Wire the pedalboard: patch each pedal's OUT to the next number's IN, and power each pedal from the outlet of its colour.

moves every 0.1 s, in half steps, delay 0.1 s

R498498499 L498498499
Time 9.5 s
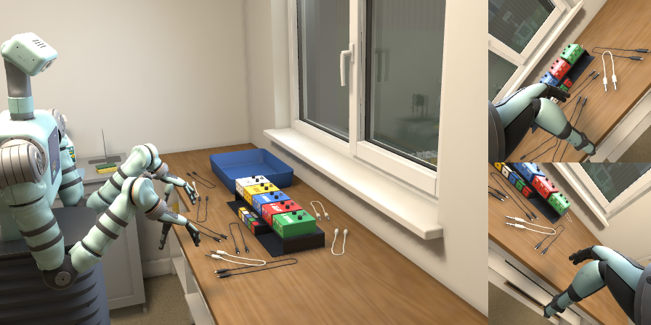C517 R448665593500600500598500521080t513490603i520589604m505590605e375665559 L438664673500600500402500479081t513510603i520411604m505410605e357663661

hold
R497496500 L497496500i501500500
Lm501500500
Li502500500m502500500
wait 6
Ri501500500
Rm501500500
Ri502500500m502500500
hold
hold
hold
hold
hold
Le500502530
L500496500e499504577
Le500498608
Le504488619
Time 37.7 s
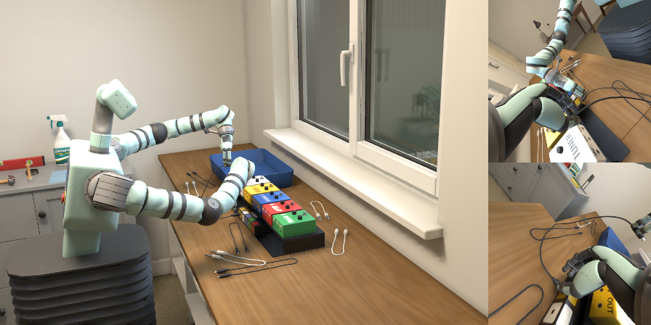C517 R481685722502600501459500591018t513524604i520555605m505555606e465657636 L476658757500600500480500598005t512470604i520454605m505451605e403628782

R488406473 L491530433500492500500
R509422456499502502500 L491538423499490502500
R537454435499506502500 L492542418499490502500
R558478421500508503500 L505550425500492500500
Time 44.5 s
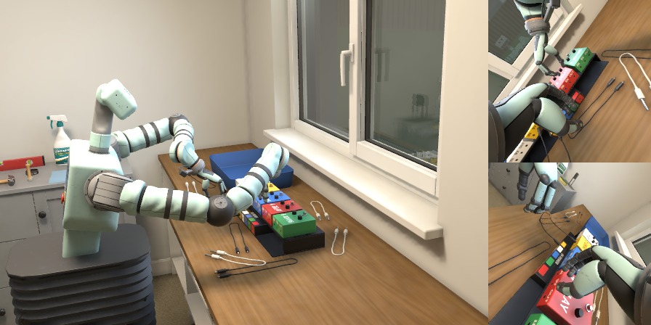C517 R511667681500600501470499596020t513523604i520556605m505555606e476647607 L468667685501600500400501492020t513477604i520444605m505445605e430614756

hold
hold
B501505500
B502515500
B502525500
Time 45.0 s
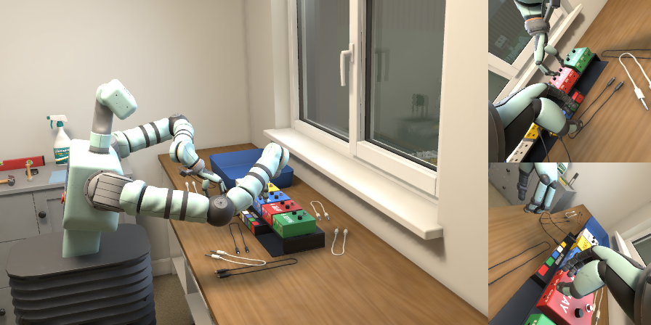C517 R511667681499600501470499596020t513523604i520556605m505555606e476647608 L468667685501600501400501493020t513477604i520444605m505445605e430614757

B503534500
B505543501
B506551501
B506557501
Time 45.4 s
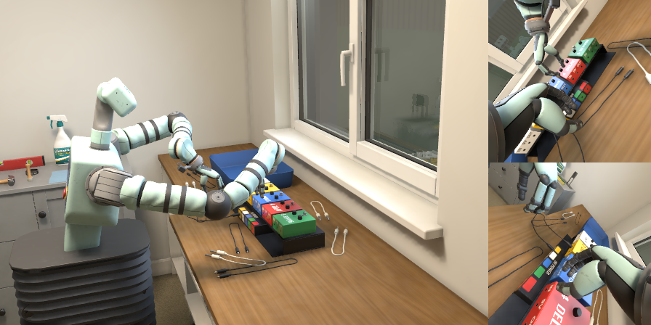C517 R507666699500600501470499595020t513523604i520556605m505555606e472646629 L464666702501600500400501492020t513477604i520444605m505445605e425614777

B506561500
B507564500
B507566501
B507567501
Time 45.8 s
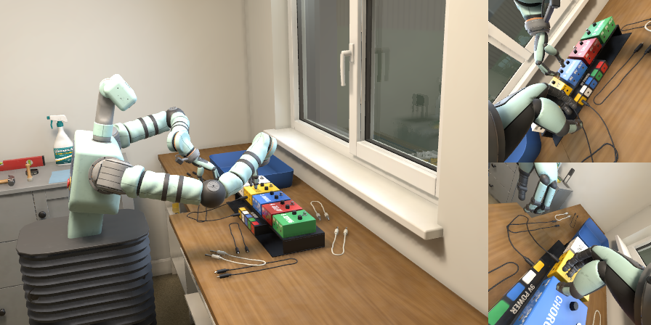C517 R502666726500600501470499595020t513523604i520556605m505555606e466647656 L458666729501600500400501492020t513477604i520444605m505445605e419614804

B506565501
B506561501
L497496498 B506556501
B505550500
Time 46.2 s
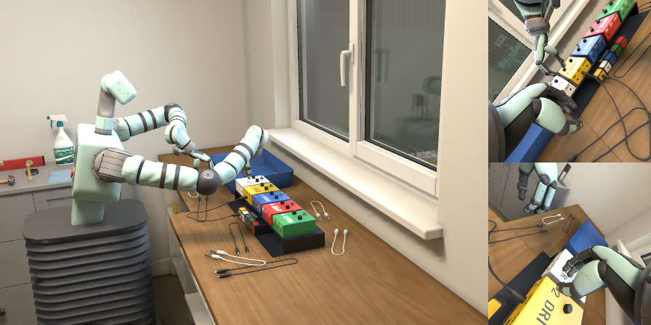C517 R496667751500600500470500595020t513523604i520556605m505555606e461647677 L453667755501600500400501492020t513477604i520444605m505445605e415614825

B504543500
B504534500
B503525500
B502515500
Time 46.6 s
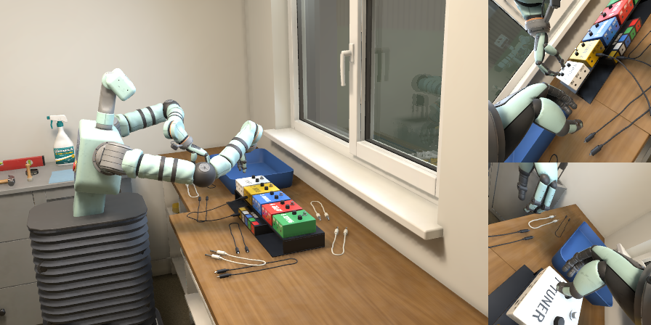C517 R492666772500600500470500595020t513523604i520556605m505555606e457647698 L448666775501600500400501492020t513477604i520444605m505445605e410614847

hold
hold
L497520490 B500500500
L493548492500502500500
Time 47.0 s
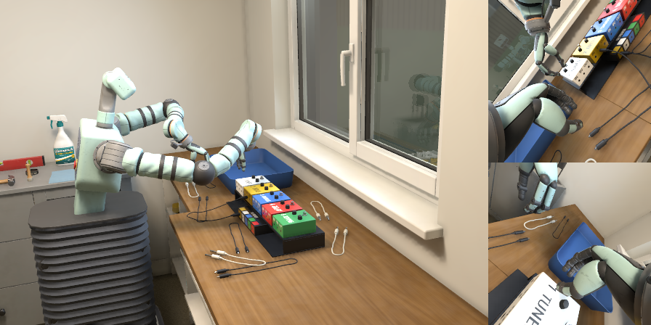C517 R492667773500600501470499595020t513523604i520556605m505555606e457647699 L448667777501600500400501492020t513477604i520444605m505445605e410614848

L491568495500504500500
L490576493500504500500
L492566491
L492546491500502500500
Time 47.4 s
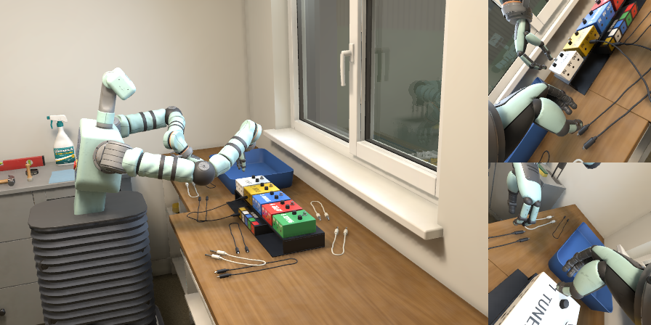C517 R491667774500600500470499595020t513523604i520556605m505555606e457647700 L447681776500600501400500494020t513477604i520444605m505445605e412624847

L494522495
L497504498
hold
hold
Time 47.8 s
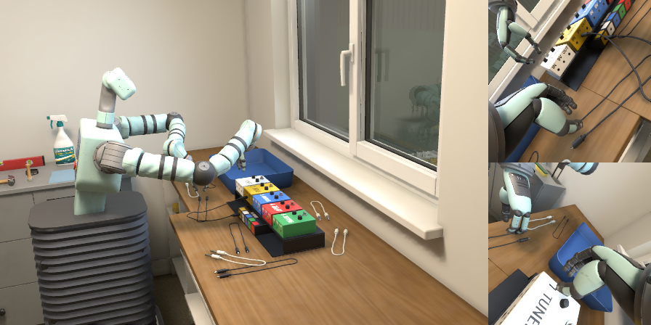C517 R491666774500600501470499595020t513523604i520556605m505555606e457647700 L446687774500600501400500495020t513477604i520444605m505445605e412629846

L493510515
L487522530
L480534543
L479540547
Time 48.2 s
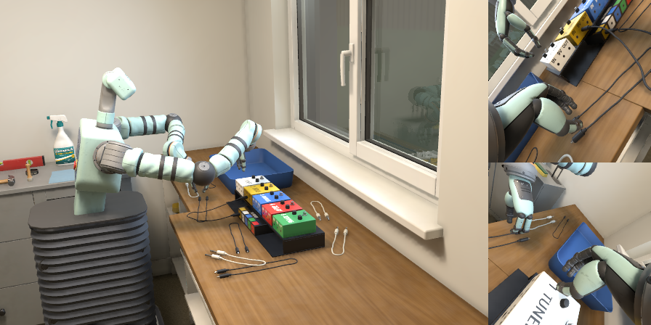C517 R492667773499600501470499595020t513523604i520556605m505555606e457647700 L445691779500600501400500495020t513477604i520444605m505445605e410631849

L486542532499500502500
L493538512
L496528502
L498518499
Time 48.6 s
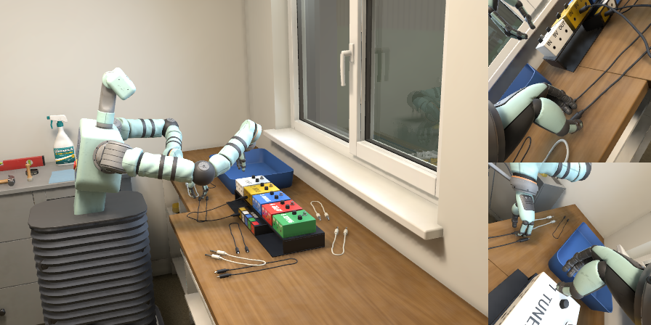C517 R491667774500600501470499595020t513523604i520556605m505555606e457647700 L442700784499600500400499495020t513477604i520444605m505445605e405638855

L498508499
hold
hold
hold
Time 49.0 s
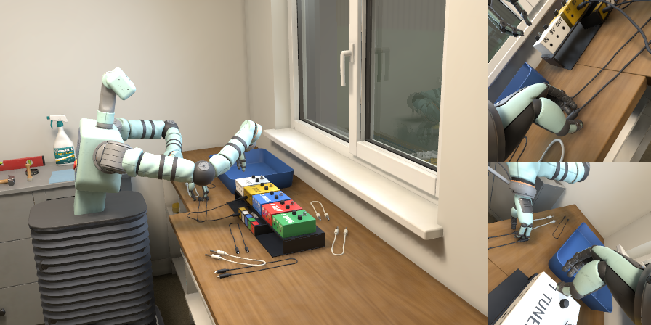C517 R491666774500600501470499595020t513523604i520556605m505555606e457647700 L442702784500600500400500495020t513477604i520444605m505445605e405640855

hold
hold
Lt500495500i500506500m500505500
hold
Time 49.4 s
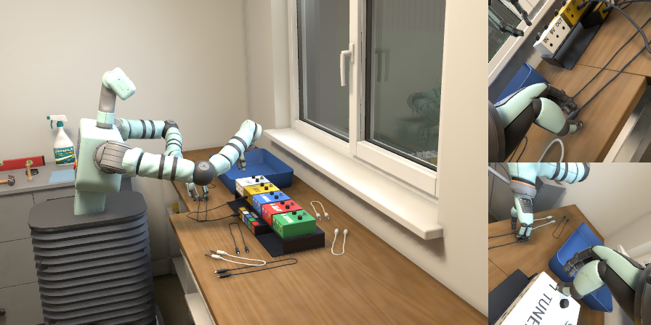C517 R491667774500600501470499595020t513523604i520556605m505555606e457647700 L442702784500600500400500495020t513477604i520444605m505445605e405640855

Lm500505500
Lt500496500i500507500m500505500
Lt500496500i500506500m500505500
Lt500501500i500507500m500501500
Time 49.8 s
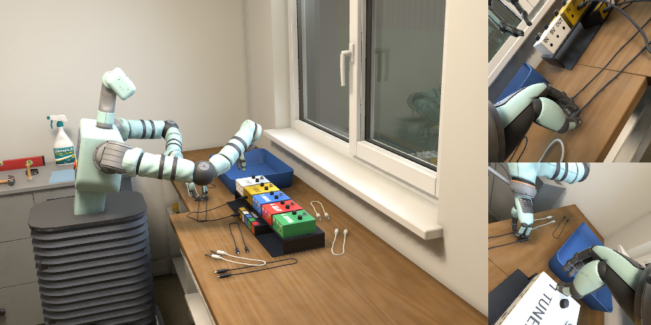C517 R491667774500600501470499595020t513523604i520556605m505555606e457647700 L442702784500600500400500495009t513472605i521450606m505450606e405640855

Lt500499499m500502499
Lt501491497i498505498m500504498
Lt502483494i498507496m500508496
Lt502479492i497508495m499509495
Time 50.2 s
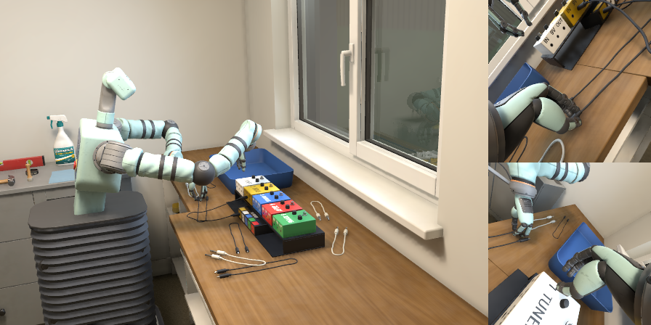C517 R491667774500600501470499595020t513523604i520556605m505555606e457647700 L442702784500600500400500495007t513472604i521454606m505452605e405640855

L497488500i498509496
L494464501500498500500t502481493m499509496
R487502500500492500500 L485446503500484500500
R467510500500478500500 L469440511500464500500t502482493
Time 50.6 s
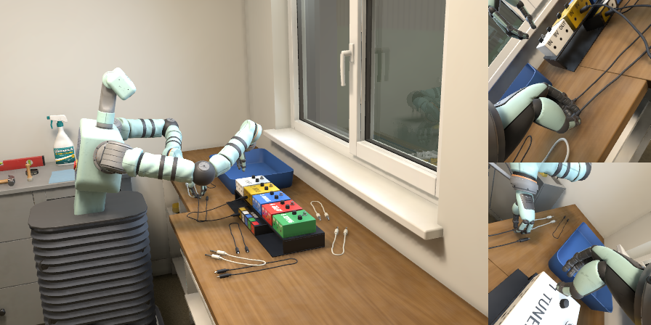C517 R491667774500600501469499595020t513523604i520556605m505555606e457647700 L442697785499600500400499493005t513470604i521454605m505452605e405638855

R446520501500462500500 L457442517500450500500
R430528502500448500500 L453444519501446498500
R432528503500448500500 L461456518501456498500
R445522503500460500500 L477472510502472501500
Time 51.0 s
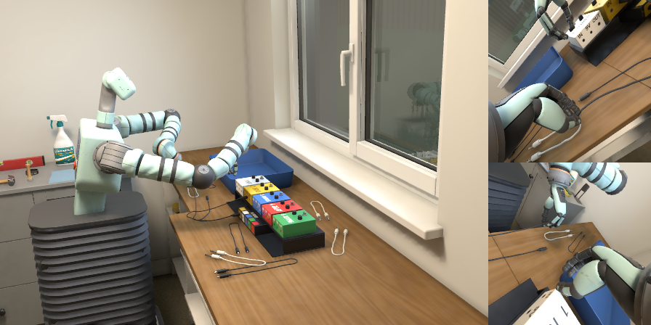C517 R478673774500600500438500578020t513523604i520556605m505555606e455651701 L432685789501600499410500456005t513470604i521454605m505452605e409623851

R455516503500468500500 L481486495500486503500e514428465
R460514502500470500500 L481492488500492503500e513336414
R454518500500468500500 L491486505502490501500e490300389
R437524500500456500500 L500482513503490500500e480376431
